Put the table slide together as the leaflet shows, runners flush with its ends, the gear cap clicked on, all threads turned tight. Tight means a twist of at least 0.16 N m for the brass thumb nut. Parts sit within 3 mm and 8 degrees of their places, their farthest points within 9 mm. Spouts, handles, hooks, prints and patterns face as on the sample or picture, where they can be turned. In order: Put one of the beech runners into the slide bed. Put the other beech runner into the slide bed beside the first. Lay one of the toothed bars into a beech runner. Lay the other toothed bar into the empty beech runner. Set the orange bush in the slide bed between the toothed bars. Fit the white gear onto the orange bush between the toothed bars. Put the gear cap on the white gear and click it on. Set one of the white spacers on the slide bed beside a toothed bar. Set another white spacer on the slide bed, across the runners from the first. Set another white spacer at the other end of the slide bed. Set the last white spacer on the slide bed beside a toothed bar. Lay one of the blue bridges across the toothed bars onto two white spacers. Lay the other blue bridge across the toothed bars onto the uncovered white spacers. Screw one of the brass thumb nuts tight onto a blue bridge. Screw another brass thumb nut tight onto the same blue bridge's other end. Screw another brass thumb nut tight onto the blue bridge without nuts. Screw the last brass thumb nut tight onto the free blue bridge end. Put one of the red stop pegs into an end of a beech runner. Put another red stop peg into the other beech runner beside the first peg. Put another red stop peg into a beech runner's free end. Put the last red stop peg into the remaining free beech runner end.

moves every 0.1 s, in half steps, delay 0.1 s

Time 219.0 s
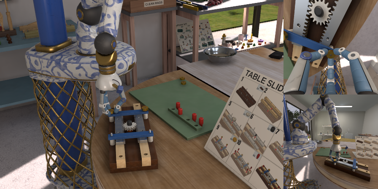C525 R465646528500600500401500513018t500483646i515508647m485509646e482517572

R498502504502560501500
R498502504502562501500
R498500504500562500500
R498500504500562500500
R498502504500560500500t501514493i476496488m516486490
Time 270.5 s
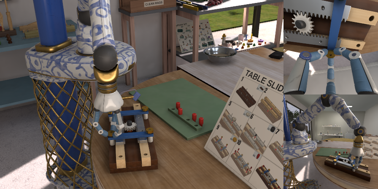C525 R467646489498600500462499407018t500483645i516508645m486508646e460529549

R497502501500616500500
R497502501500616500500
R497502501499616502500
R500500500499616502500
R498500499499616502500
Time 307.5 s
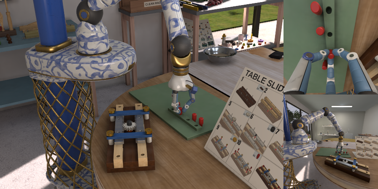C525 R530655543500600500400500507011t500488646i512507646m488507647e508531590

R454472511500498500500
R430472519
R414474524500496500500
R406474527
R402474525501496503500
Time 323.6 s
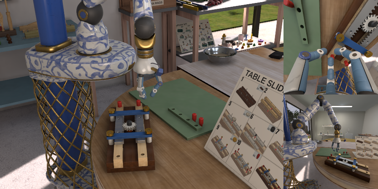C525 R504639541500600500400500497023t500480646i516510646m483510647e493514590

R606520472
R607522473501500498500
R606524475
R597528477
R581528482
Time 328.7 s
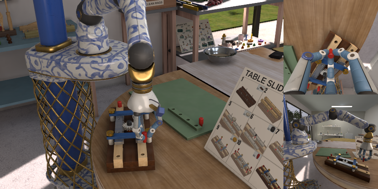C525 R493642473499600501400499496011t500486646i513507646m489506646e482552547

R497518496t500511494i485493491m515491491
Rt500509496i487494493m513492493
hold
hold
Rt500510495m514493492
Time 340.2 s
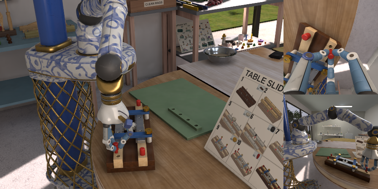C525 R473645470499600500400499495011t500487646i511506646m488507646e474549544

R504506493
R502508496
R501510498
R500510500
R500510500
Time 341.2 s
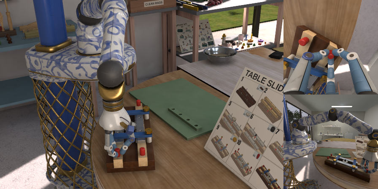C525 R474650468500600499400500495011t500487646i511506646m488507646e474553542

hold
Rt500511494i486492492m514491491
Rt500504498i495497497m505497497
Rt500499500i501500500m499500500
Rt500499500i501501500m499501500
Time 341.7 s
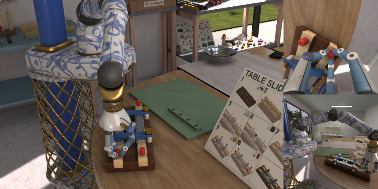C525 R474651468500600499400500495012t500486646i512507646m487507646e474553542

Rt500498500i501501500m499501500
Rt500498500i501501500m498501500
Rt500497500i503502500m497502500
hold
Rt500498500m499501500
Rm499500500
Rt500499500i501501500
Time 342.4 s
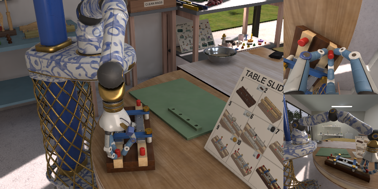C525 R474651468500600499400500495023t500481646i517510646m483510646e474553542

Rt500499500
hold
Rt500499500
hold
R500492500
R500484500
R500478500
R500476500
R500482500
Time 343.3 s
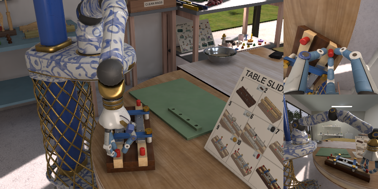C525 R474648468500600499400500495023t500480646i517510646m483510646e474552543

hold
hold
hold
R500488500t500494500i505503500m494503500
R500474500t500488500i510506500m489506500
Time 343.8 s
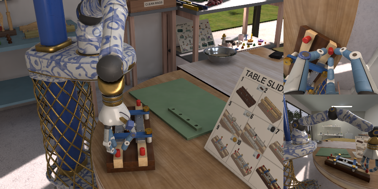C525 R474645468500600499400500495025t500479646i518510646m482510646e474550543

R502448501t500484500i514508500m485509500
R506428505t500483500i516509500m484509500
R521420520500494500500t500482500i517510500m484510500
R540426536500490500500t500482500i517510500m484510500
R557440551502486501500t500483500i516509500m485509500
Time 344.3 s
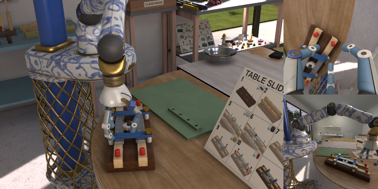C525 R479628472500600499400500492077t500453647i540523647m460523646e476538550

R566452560502484501500
R569462564502482501500m494503500
R570464566502482501500
R565468562502484501500
R558470554502486501500
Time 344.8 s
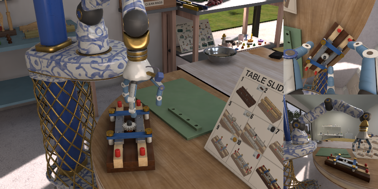C525 R494619487500600499402500478100t500442647i550529647m450529647e482528561

R543478539502490501500e520484532
R528488525502494501500
R514494512
hold
hold
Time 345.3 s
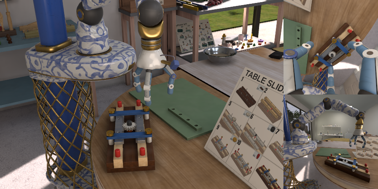C525 R503615494499600500404499472100t500442647i550529646m450529647e486523568

hold
hold
hold
hold
hold
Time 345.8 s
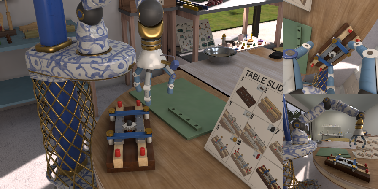C525 R503615494499600500404499472100t500442647i550529646m450529647e486523568

hold
hold
hold
hold
hold
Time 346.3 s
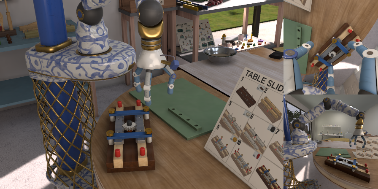C525 R503615494499600500404499472100t500442647i550529646m450529647e486523568

done
